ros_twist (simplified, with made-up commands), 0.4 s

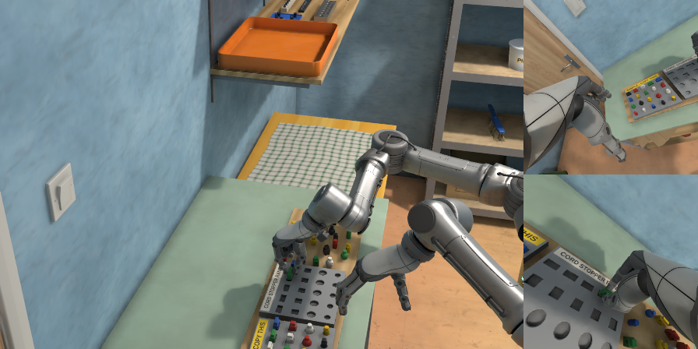R 703 -140 54, -7 2 -100, 97 -23 -7, 1, tips 16 37 134, 17 61 135, 7 48 68, -11 46 61. L 549 246 279, 0 0 -100, -100 0 0, 104, tips 9 10 133, 25 -112 135, 6 -113 135, -11 -113 131. Base. Camera 751 1284 1164, 2 -86 -50, -100 -2 1

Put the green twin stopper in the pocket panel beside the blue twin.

right_twist: {linear: {x: 0.001, y: -0.001, z: -0.024}, angular: {x: 0.05, y: 0.09, z: -0.01}}
right_gripper: {position: 0.000}
right_thumb: {thumb_x: 0.000, thumb_y: 0.000, thumb_z: 0.000}
right_index: {index_x: 0.000, index_y: 0.000, index_z: 0.000}
right_middle: {middle_x: 0.000, middle_y: 0.000, middle_z: 0.000}
right_ring: {ring_x: 0.000, ring_y: 0.000, ring_z: 0.000}
left_twist: {linear: {x: -0.001, y: 0.000, z: 0.001}, angular: {x: 0.00, y: 0.00, z: 0.00}}
left_gripper: {position: 0.104}
left_thumb: {thumb_x: 0.000, thumb_y: 0.000, thumb_z: 0.000}
left_index: {index_x: 0.000, index_y: 0.000, index_z: 0.000}
left_middle: {middle_x: 0.000, middle_y: 0.000, middle_z: 0.000}
left_ring: {ring_x: 0.000, ring_y: 0.000, ring_z: 0.000}
cmd_vel: {linear: {x: 0.000, y: 0.000}, angular: {z: 0.000}}
